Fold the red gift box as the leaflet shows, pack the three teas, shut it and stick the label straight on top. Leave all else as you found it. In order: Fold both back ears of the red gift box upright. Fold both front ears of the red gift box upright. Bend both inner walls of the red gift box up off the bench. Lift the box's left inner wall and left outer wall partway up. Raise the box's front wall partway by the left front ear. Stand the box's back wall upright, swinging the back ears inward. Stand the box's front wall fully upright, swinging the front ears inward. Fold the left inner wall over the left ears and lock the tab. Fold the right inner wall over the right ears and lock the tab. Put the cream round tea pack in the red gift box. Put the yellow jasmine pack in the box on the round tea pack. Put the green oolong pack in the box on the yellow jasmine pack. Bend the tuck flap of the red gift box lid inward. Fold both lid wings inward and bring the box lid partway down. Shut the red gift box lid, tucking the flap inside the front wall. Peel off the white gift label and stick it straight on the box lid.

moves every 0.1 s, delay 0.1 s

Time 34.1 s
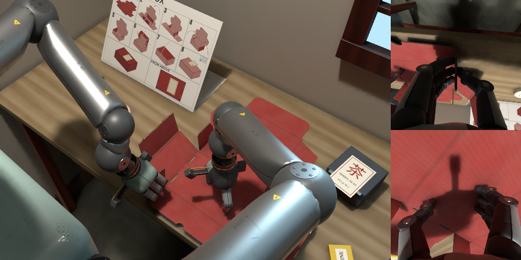C551 R515744387500600501479499598080t500453645i523545647m500551647r477546647e540639327 L470736389525594522422506562000t500508645i523491646m500492646r477493646e414628426

Rm500497500 L521494521489500508500
Rt500507501i500497501m500498500 L521498521490500507500i500504499m500507497r500509496e505492499
L520504522490500507500
L519509521490500507500
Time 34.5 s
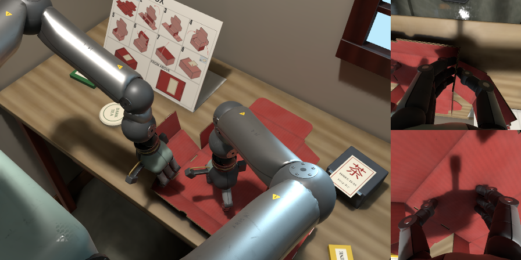C551 R515744387500600501480499598075t500454645i523546647m500547646r477546647e540639327 L476734397513599506421507561000t500508644i523494646m500493646r477491647e414624427

Rt500506502 L516512518493499505500
Rr500501500 L512514514t500491496i500503499m500506498r500508497
Rt500505501 L507510508t500496499i500501500m500502500r500503499
R499515496502499500500t500505501 L503505503500500500500t500501500i500499500m500499500r500499500
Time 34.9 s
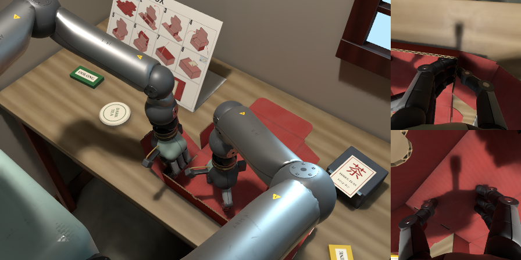C551 R515744387500600500480500598075t500454645i523546647m500547646r477546647e540639327 L482737404505600496421507560000t500508644i523493646m500493646r477491647e418626425

hold
Rt500504501 Lt500501500i500499500r500499500
Li500499500m500499500
R499515496t500503501 Lt500502500i500497500m500497500r500497500
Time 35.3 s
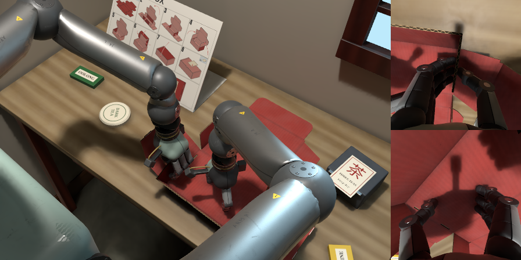C551 R515744387500600500480500598075t500454645i523546647m500547646r477546647e540639327 L483739404505600496421507560001t500510645i523492646m500491647r477490647e419627425

Ri500498501 Lt500507500i500494500m500493500r500494500
Lt500511500i500490500m500491500r500491499
Rt500502500m500499500 Lt500510500i500491500m500492500r500492499
hold
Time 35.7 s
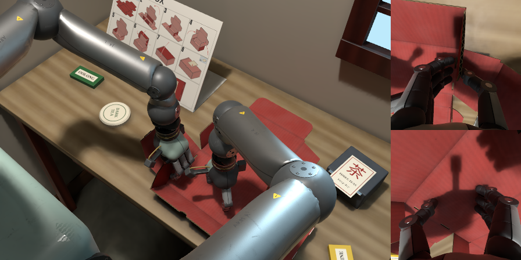C551 R515744388500600500480500598075t500454645i523546647m500546646r477546647e540639327 L483739404505600496421507560011t500515645i523487646m500486647r477485647e419627425

Lm500497500
Rt500502501 Li500498500
Rt500501501r500499500
hold
hold
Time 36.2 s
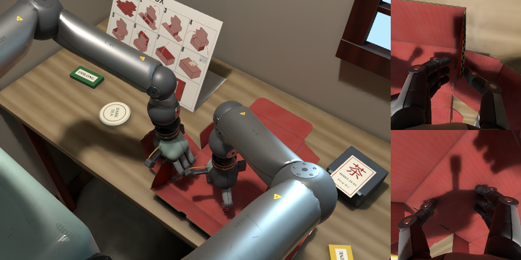C551 R515744388500600501480499598075t500454645i523545646m500546646r477546646e540639327 L483739404505600496421507560023t500521645i523480646m500480647r477480646e419627425

L511496513
Rt500501501r500500501 L522491528499501501500
Rr500501500 L533489541497502502500e528494489
Rt500500501i500500501 L537492547496502503500e540494481
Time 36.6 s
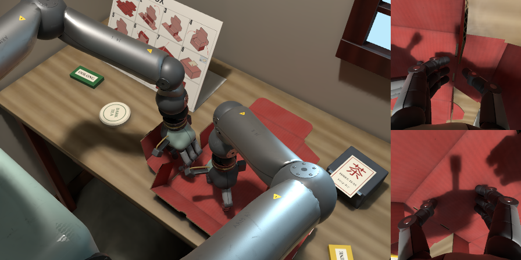C551 R515744388500600501480499598075t500453645i523545647m500546646r477546647e540639327 L489736413504600494421507561024t500521645i523480646m500480647r477480646e421626424

Rt500500502r500501500 L537498547497501502500e546501475
L533505541498501501500e547513469
L526508532
L519509523
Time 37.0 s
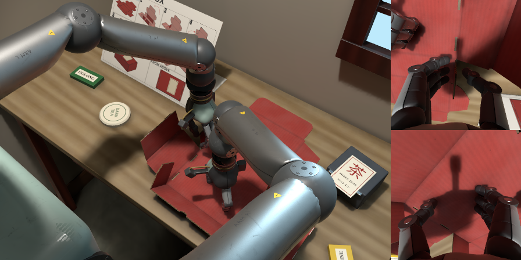C551 R515744388500600501480499598075t500453645i523545647m500546646r477546647e540639327 L504737432501599489422508563024t500521645i523480646m500480647r477480646e440626414

Ri500501501 L510506513
Rt500499501
L500500501
hold
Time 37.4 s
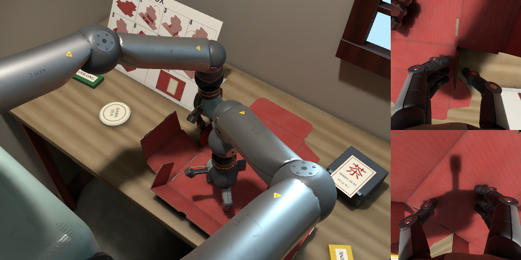C551 R515744388500600500479500598075t500453645i523545647m500546646r477546647e540639327 L508739436501599490422507563024t500521645i523480646m500480647r477480646e449633406

Ri500502501 Lt500499500m500501500
Lt500496500i500504500m500505500r500504500
Rt500498500 Lt500495500
Li500504500m500505500r500504500
Lt500495500i500504500m500505500r500505500
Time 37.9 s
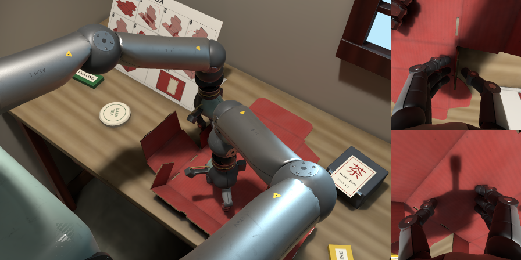C551 R515744388500600500479500598075t500453645i523545647m500546646r477546647e540639327 L508739436501599490422507563018t500519645i523482646m500483647r477482646e449633406

Ri500503501 Lt500495500i500504500m500505500
Rt500498501 Lt500495500i500504500m500505500r500505500
Lt500495500i500504500m500505500r500505500
Lt500495500i500504500m500505500r500505500
